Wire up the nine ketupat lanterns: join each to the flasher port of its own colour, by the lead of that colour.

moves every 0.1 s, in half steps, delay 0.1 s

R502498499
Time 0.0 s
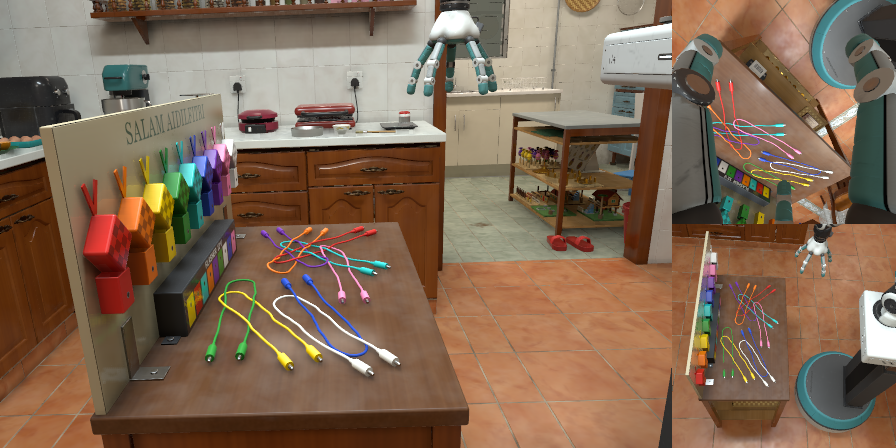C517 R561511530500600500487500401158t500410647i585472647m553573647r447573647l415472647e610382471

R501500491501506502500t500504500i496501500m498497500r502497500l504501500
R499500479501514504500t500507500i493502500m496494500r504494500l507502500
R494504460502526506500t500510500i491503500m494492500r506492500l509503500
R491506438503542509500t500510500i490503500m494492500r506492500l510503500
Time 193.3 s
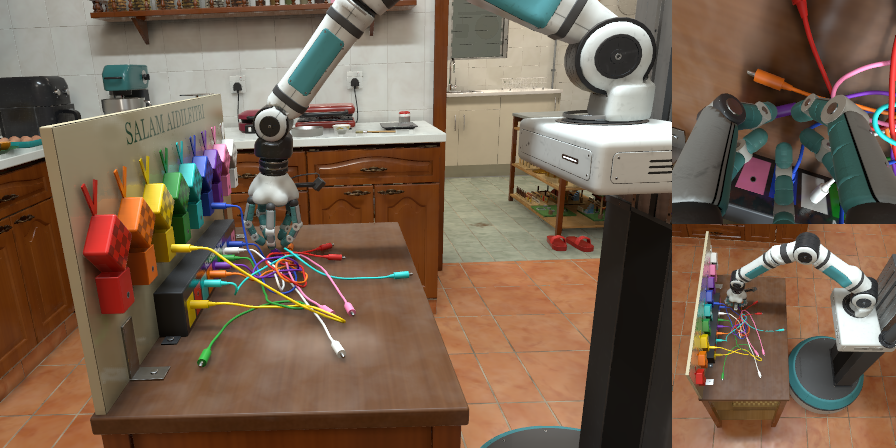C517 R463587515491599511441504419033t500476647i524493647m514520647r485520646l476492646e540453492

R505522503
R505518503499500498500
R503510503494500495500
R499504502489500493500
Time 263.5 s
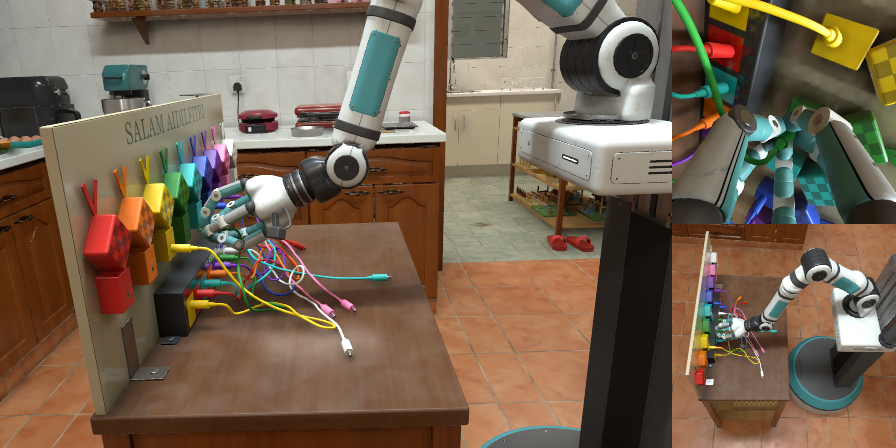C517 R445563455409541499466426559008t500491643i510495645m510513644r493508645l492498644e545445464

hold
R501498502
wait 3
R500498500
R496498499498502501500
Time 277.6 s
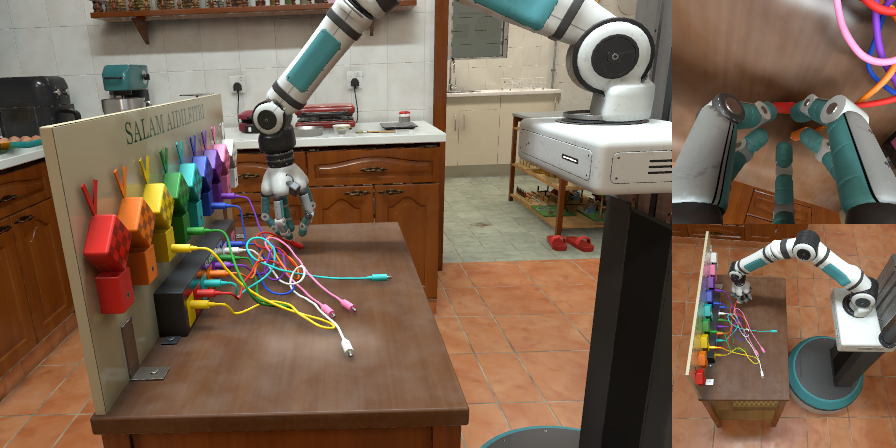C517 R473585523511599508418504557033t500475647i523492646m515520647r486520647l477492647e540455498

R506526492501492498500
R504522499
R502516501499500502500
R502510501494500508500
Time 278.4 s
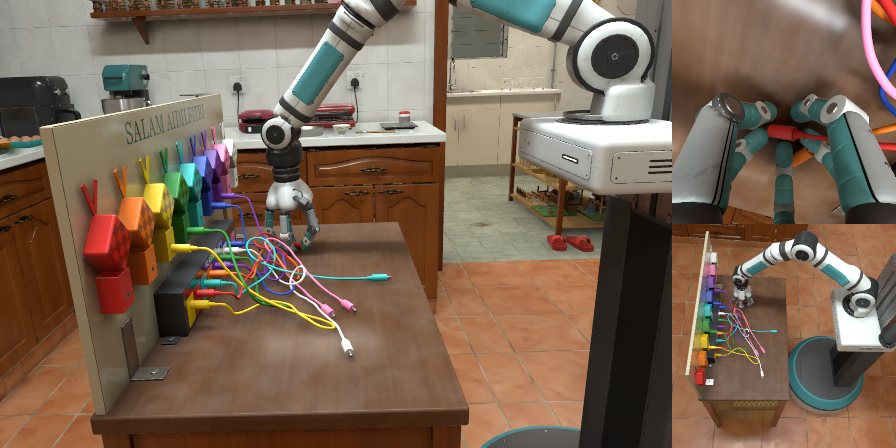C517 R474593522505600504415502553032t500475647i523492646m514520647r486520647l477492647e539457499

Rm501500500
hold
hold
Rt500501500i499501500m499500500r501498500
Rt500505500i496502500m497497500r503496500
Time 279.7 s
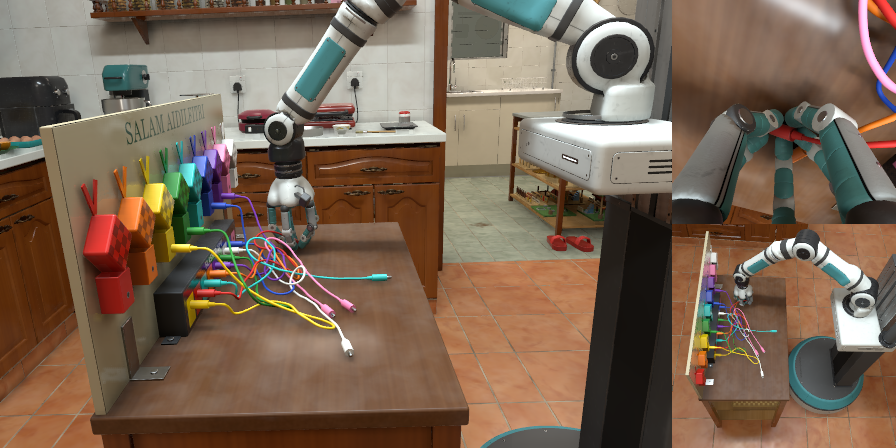C517 R474591522504600503415502553013t500485647i515495647m509513647r492511647l477492647e540456499

R494484494t500506497i493503496m496494496r505494495l507502497
R491484492t500509495i489504493m493490494r508489493l512504495
R491482492t500510495i488504493m493489493r509488492l512504495
R493480492i489504494m494491494l508503497
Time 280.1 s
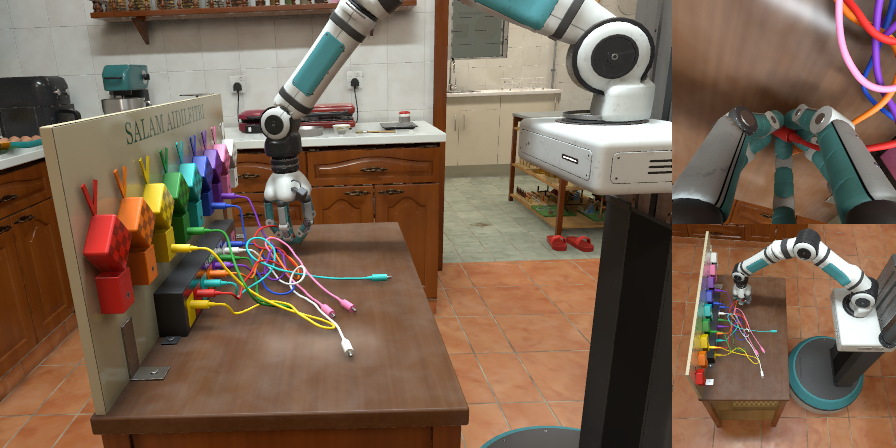C517 R472587521504600503415502553010t500487647i512496646m507511646r492510647l482494645e541454498

R494476494r508489493
R494474495
R497482497m495492495
hold
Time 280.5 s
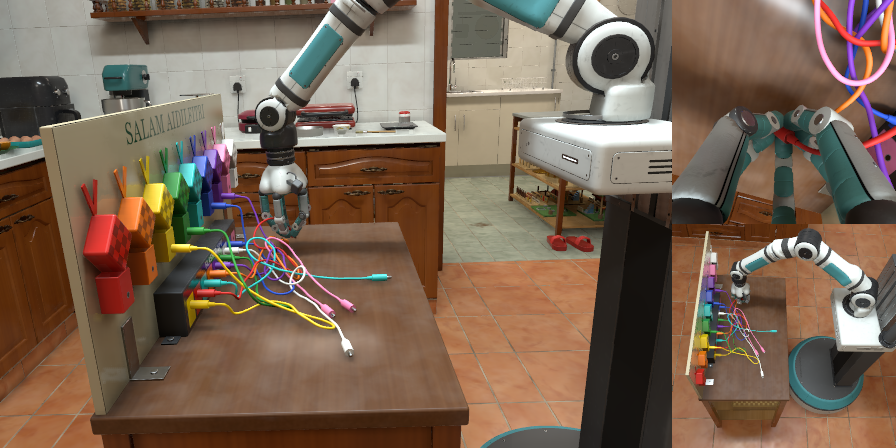C517 R471583520504600503415502553009t500487647i511496646m507510646r493510647l483494645e542452497

hold
R502498501
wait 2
R502482499499498504500
R504464499500496508500t500518490i479508486m488483487r515480483l518506488
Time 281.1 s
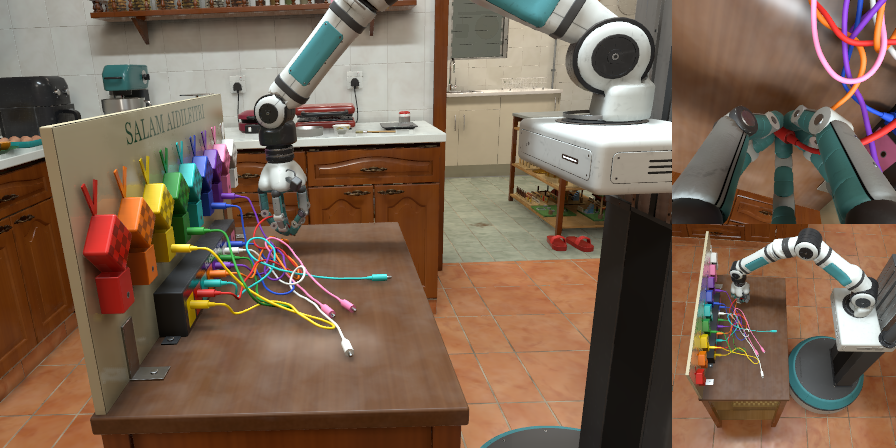C517 R471582519504600503415502553009t500487647i511496646m507510646r493510647l483494645e542452497

R508440493500486515500t500528480i466512471m480472472r523469467l531510475
R510422484499474523500t500534472i460514459m476466460r527463454l539512463
R515402473501462531500r527463454l539512462
R518394457505452536500i462513461m477468462
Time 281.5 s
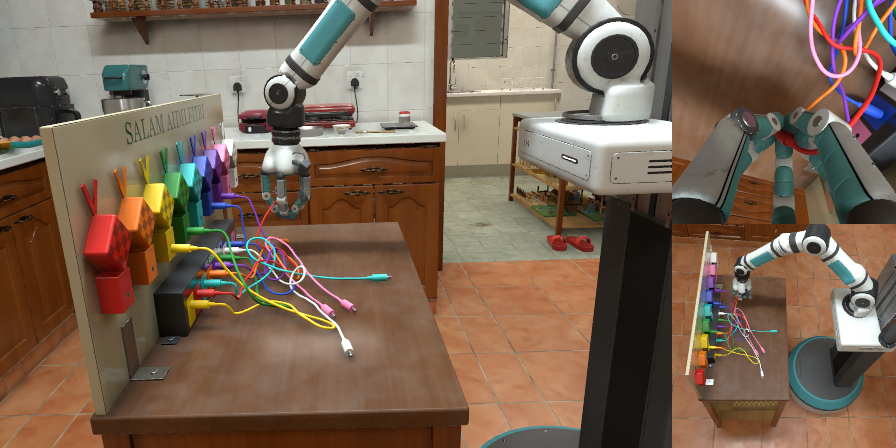C517 R471571518492600502410492543006t500489646i509497645m505508644r493509647l484495645e550441495

R519398432512444540500l539511462
R516408409517438541500r525462454
R514426387522436537500
R510444376524436532500
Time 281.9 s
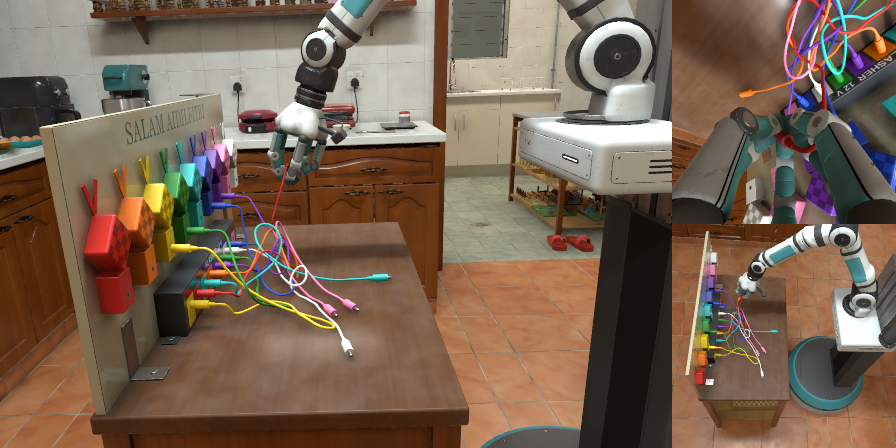C517 R474549503463593501407463503005t500489646i508497644m505508644r494510647l484496645e571422486

R508462368526438530500
R506474369527442527500i462513460m477468461r526463455l538512464
R505482373528446523500
R503486378527450521500
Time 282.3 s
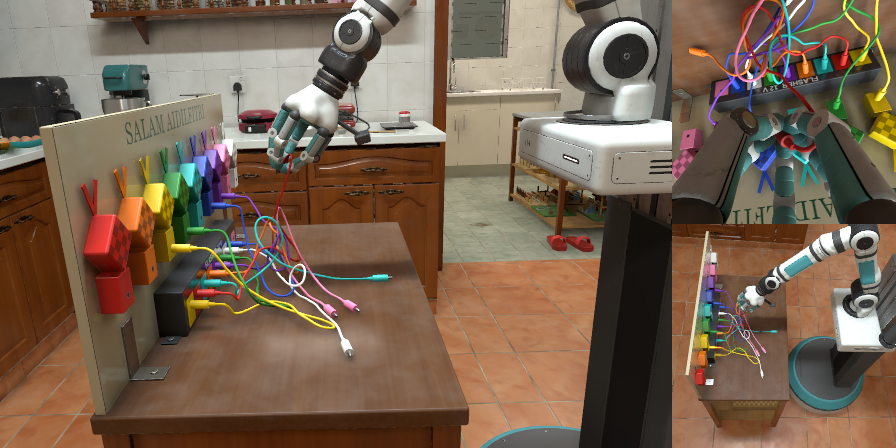C517 R475540476443582497427448455005t500489646i508497644m505508644r494510647l484495645e583416477

R500490383525454520500
R501494387522460518500
R500496389524462518500
R499500381529458520500
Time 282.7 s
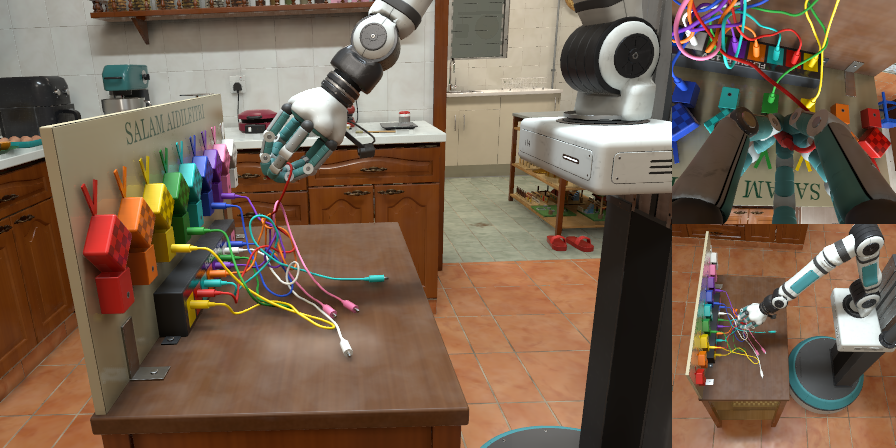C517 R475539450433574492456452424005t500489646i508497644m505508644r494510647l484496645e583416470

R498506369532454524500
R494514364537456524500
R491522367539460526500
R484536373544462528500
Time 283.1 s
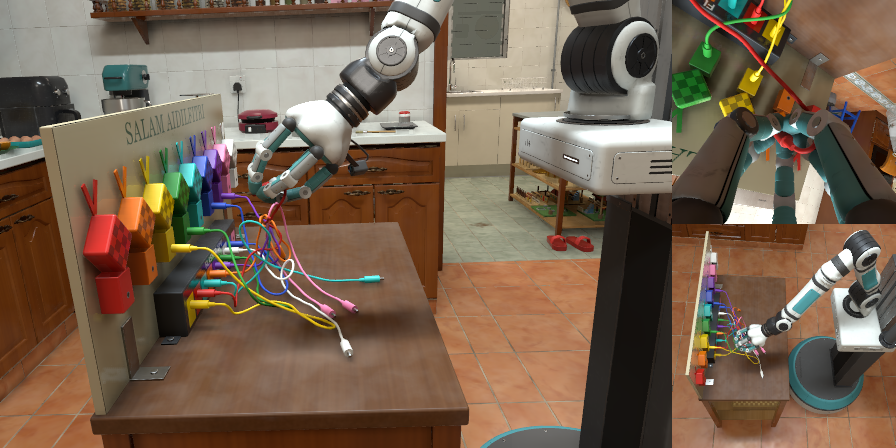C517 R473540423425565487490469405005t500489646i508497644m505508644r494510647l484496645e578420459

R477550382549466529500
R464566402548476527500
R451574427546484526500
R432568456539492524500
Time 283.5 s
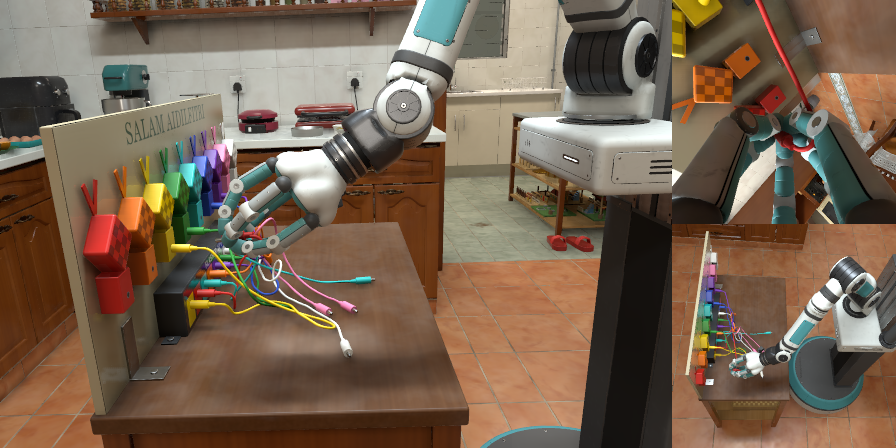C517 R467551397416554489516505401005t500489646i508497644m505508644r494510647l484496645e566434440

R418552477527500521500
R424528492513504517500
R442510501503506511500
R462498505498504507500
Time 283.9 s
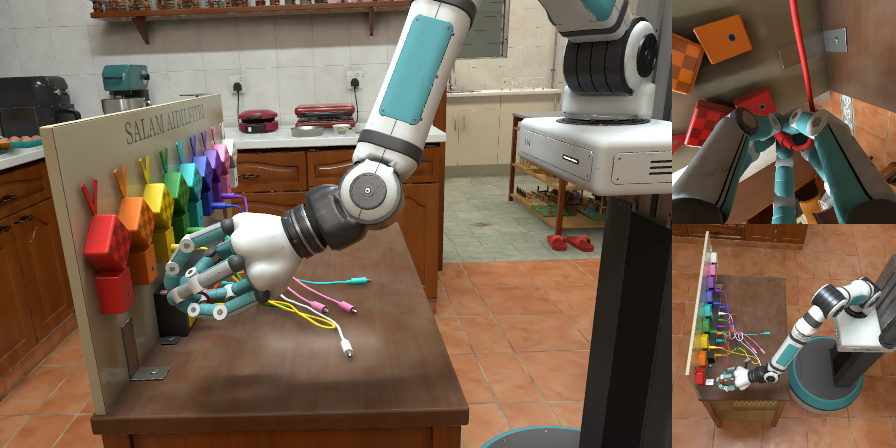C517 R451563390409542498516529406005t500489646i508497644m505508644r494510647l484496645e555453429

R476496505
R489496503
hold
hold
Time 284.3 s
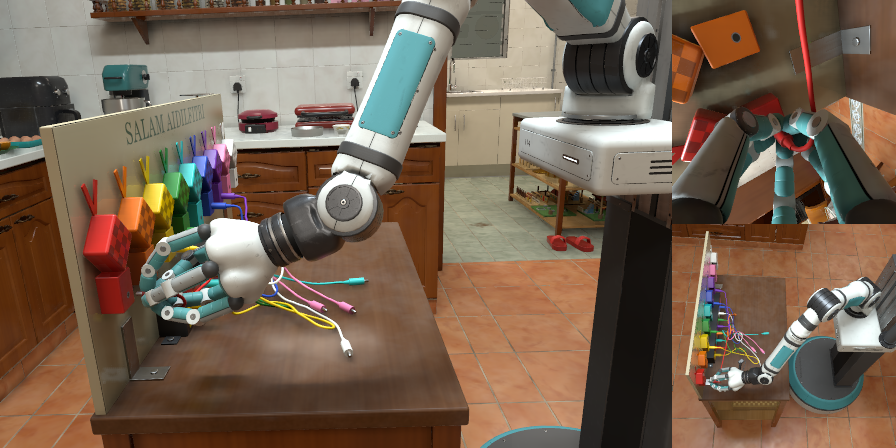C517 R445563390408539500513529405005t500489646i508497644m505508644r494510647l484496645e552457429

R501498502498502501500
hold
hold
R502496501
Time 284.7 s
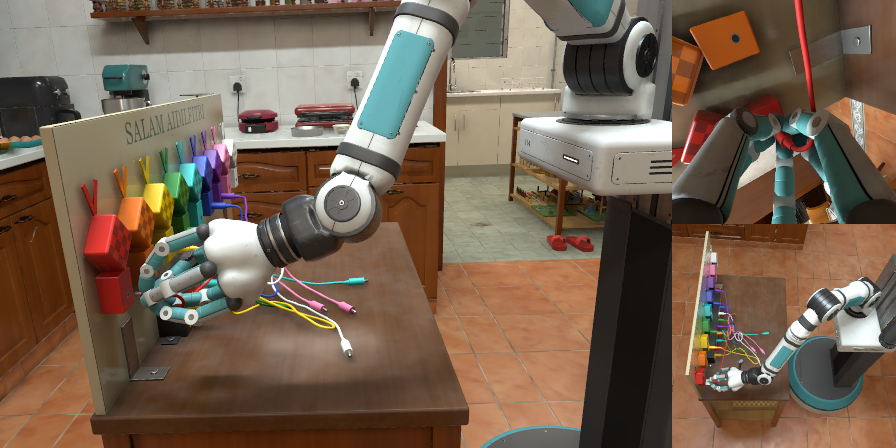C517 R445563390408539500512529405005t500489646i508497644m505508644r494510647l484496645e552458429

hold
hold
hold
hold
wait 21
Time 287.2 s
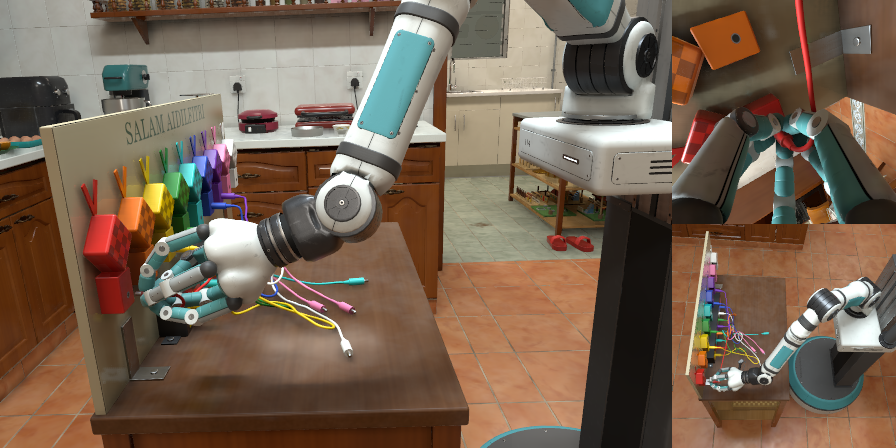C517 R445563390408539500512529405005t500489646i508497644m505508644r494510647l484496645e552457429

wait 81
R501498502
R495500504
R492500502499502498500
R492498502
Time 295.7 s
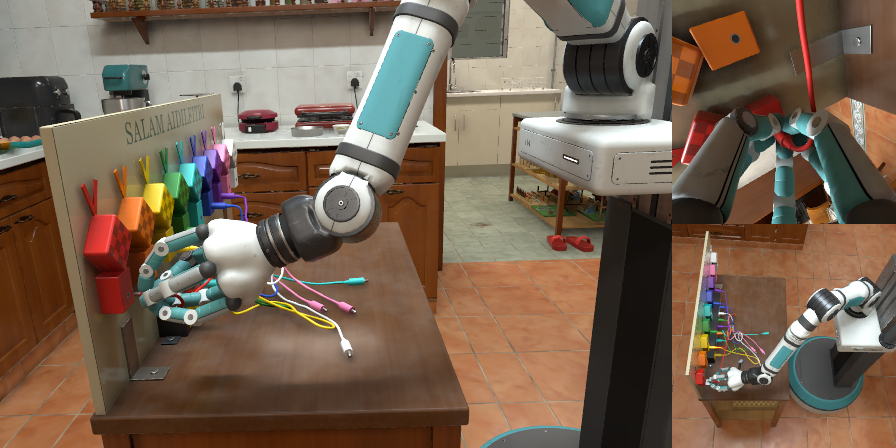C517 R444563391408539500512529405005t500489646i508497644m505508644r494510647l484496645e552458429

R494498502
R494498502499500498500
R492496502
R492496502
